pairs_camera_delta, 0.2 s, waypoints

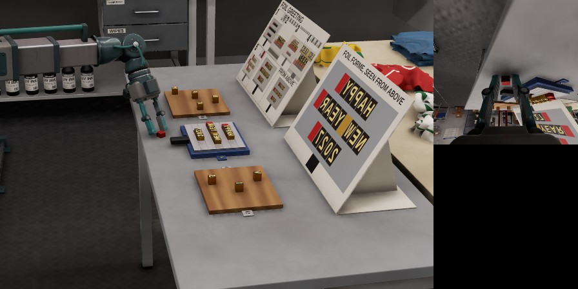R -164 -47 1981, 32 95 2, 75 -27 60, 26. Base. Camera 808, 2 -91 -42

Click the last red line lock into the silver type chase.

position x=+0 y=+0 z=+0 rotation rx=+0.0 ry=-0.1 rz=+0.1 grip=+5 | base forward=+0 left=+0 turn_left=+0.0
